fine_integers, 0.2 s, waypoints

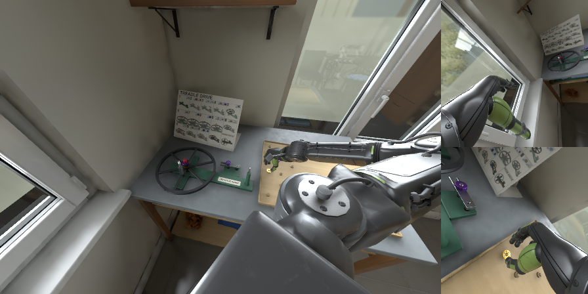R 214 -585 56, -1 -1 -100, 82 -57 0, 31, tips 15 24 124, 24 70 126, 7 70 125, -10 40 66, -21 39 60. L 204 270 500, 24 -11 -97, -86 43 -26, 96, tips 15 12 123, 21 -106 124, 4 -106 125, -13 -107 122, -28 -104 102. Base. Head -48 42. Camera 74 -63 617, 50 -55 -67, -74 -67 0
21366,-58492,5583,27750,14522,-198,3066,1500,2424,12440,2403,6981,12562,675,6998,12506,-971,4020,6625,-2098,3880,5980,20387,27029,49988,-15701,25292,-3273,9600,1505,1201,12308,2111,-10566,12423,397,-10620,12530,-1256,-10690,12154,-2816,-10437,10222,0,0,0,-8364,7338

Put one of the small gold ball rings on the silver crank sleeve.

21208,-58521,4426,27706,14577,-256,3057,1518,2425,12440,2401,6987,12560,672,7004,12503,-980,3997,6536,-2071,3873,5986,20402,27019,49983,-15701,25295,-3272,9600,1503,1196,12309,2112,-10564,12425,397,-10617,12530,-1257,-10691,12154,-2817,-10435,10223,-6,9,-1,-8359,7339
